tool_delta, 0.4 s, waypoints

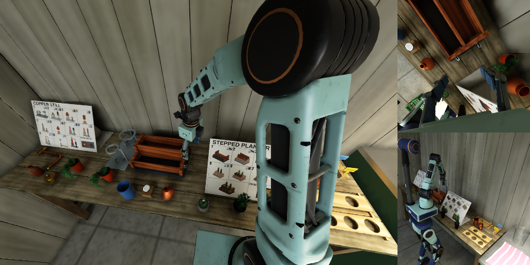R -36 541 433, -3 100 7, 47 -5 88, 93. Base. Camera 758, 0 71 71, 100 0 0

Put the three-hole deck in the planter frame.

R379566453496504525545 B500500500
